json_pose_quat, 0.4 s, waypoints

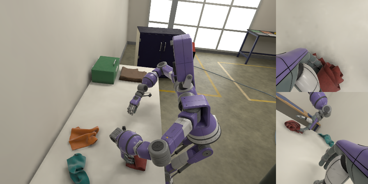R 400 -120 83, 15 31 -94, 40 85 34, 36, tips 15 21 124, 21 72 125, 4 72 125, -13 72 122. L 348 261 52, -89 0 -46, -46 0 89, 75, tips 15 2 125, 21 -90 127, 4 -86 126, -12 -91 123. Base. Camera 387 968 991, -1 -84 -54, -99 -5 9
{"right": {"position": [0.400, -0.120, 0.083], "rotation": [0.039, 0.215, 0.961, 0.170], "gripper": 0.036, "thumb": [0.015, 0.021, 0.124], "index": [0.021, 0.072, 0.125], "middle": [0.004, 0.072, 0.125], "ring": [-0.013, 0.072, 0.122]}, "left": {"position": [0.348, 0.261, 0.052], "rotation": [0.367, 0.603, -0.604, -0.370], "gripper": 0.075, "thumb": [0.015, 0.002, 0.125], "index": [0.021, -0.090, 0.127], "middle": [0.004, -0.086, 0.126], "ring": [-0.012, -0.091, 0.123]}, "base": [0.000, 0.000, 0.000]}

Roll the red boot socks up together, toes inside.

{"right": {"position": [0.401, -0.120, 0.083], "index": [0.020, 0.073, 0.126]}, "left": {"position": [0.350, 0.262, 0.051], "rotation": [0.367, 0.603, -0.605, -0.368], "gripper": 0.095, "thumb": [0.015, 0.005, 0.124], "index": [0.021, -0.104, 0.124], "middle": [0.004, -0.111, 0.123], "ring": [-0.012, -0.105, 0.120]}}
